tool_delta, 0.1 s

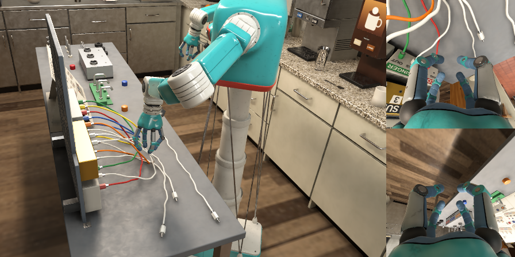R 14 637 1752, -19 97 14, -97 -17 -15, 38, tips 0 -25 123, 26 0 123, 0 26 123, -26 0 123. L -112 704 1006, -8 97 -23, 91 16 37, 37, tips 0 25 123, 26 0 123, 0 -25 123, -25 0 123. Base. Camera 881, 3 52 85, 100 -6 0

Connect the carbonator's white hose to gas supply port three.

R500500500500500500499t500500500i500500500m500500500r500500500 L484524524497497483499i500500500m500500500r499500500 B500500500
